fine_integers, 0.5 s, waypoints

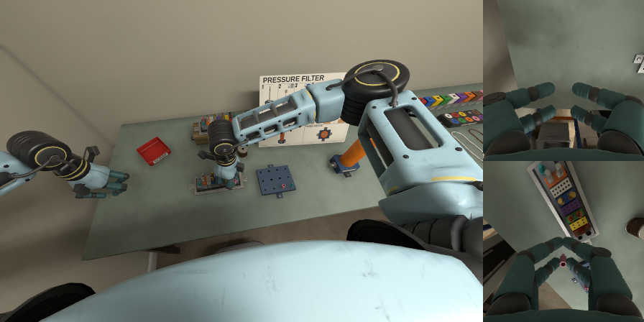R 368 -16 109, -1 -1 -100, 86 -51 0, 0, tips 19 -7 130, 19 6 130, -19 11 131, -19 -12 131. L 382 351 136, 0 0 -100, 0 -100 0, 20, tips 19 18 109, 19 -18 109, -19 -18 109, -19 18 109. Base. Head -11 58. Camera 121 -11 624, 51 -10 -85, -19 -98 0
36792,-1646,10859,27192,15557,-209,0,1857,-741,13016,1857,592,13032,-1857,1112,13077,-1857,-1239,13075,38248,35112,13599,-31384,-56,12,1976,1859,1790,10920,1857,-1805,10913,-1857,-1788,10859,-1857,1753,10859,0,0,0,-1898,10163

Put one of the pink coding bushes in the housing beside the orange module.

38347,11284,9457,27262,15588,-44,47,1857,-575,12944,1857,289,12865,-1857,604,12890,-1857,-685,12884,38231,35102,13645,-31394,-55,7,1966,1859,1787,10925,1857,-1849,10920,-1857,-1811,10872,-1857,1750,10815,-22,-23,2,-1904,10161
